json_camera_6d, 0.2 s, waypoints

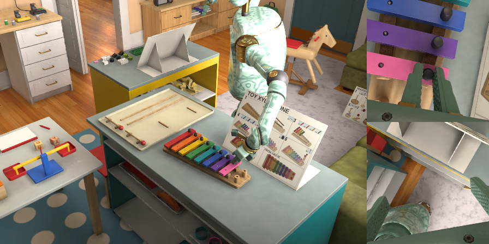R 132 -705 2431, -41 73 54, 10 -55 83, 110. L 227 167 1673, -35 53 77, 71 -39 59, 15. Base. Camera 1127, 0 -84 -55
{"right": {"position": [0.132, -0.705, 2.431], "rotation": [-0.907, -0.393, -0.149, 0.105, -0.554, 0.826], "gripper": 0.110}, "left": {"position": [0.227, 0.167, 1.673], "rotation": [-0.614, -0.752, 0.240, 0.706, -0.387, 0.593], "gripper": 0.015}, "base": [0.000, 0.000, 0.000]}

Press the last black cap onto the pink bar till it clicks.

{"right": {"position": [0.133, -0.705, 2.431], "rotation": [-0.907, -0.396, -0.147, 0.108, -0.553, 0.826], "gripper": 0.110}, "left": {"position": [0.226, 0.168, 1.674], "rotation": [-0.612, -0.754, 0.239, 0.708, -0.387, 0.591], "gripper": 0.026}, "base": [0.000, 0.000, 0.000]}
